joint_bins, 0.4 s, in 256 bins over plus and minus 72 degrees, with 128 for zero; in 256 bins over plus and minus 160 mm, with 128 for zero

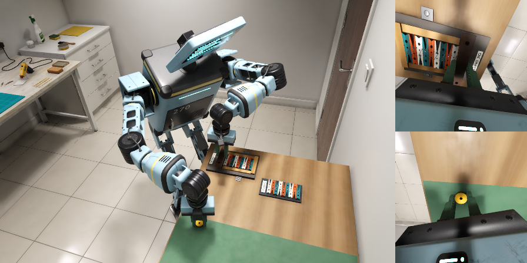R joints 117 28 -83 53 -96 93 -124, 670 -277 16, -1 0 -100, 52 86 -1, 26. L joints 136 8 -101 98 -76 80 39, 443 -30 53, 0 1 -100, -74 -67 0, 25. Torso joints 355. Base. Camera 1226 -538 913, -70 36 -62, 50 87 -6

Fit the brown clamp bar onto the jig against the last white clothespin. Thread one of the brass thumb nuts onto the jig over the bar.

128 128 128 128 128 128 128 38 127 128 127 128 127 127 128 33 128 128 128 128
